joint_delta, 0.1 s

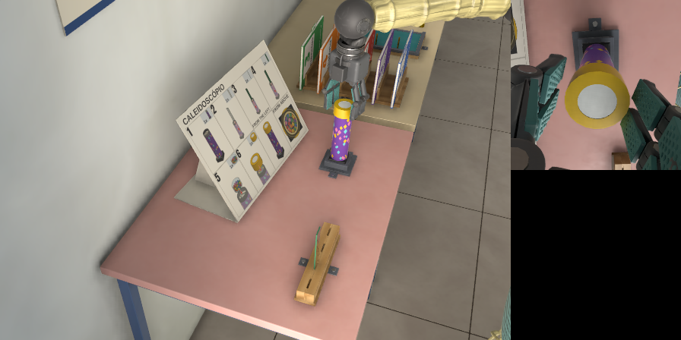R joints 135 71 57 117 -73 -93 155, 601 -407 191, 0 0 -100, -92 39 0, 64. Torso joints 492. Camera 460 725 964, 24 -71 -66, -95 -31 -1

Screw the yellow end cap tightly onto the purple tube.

R494502507500497498254500
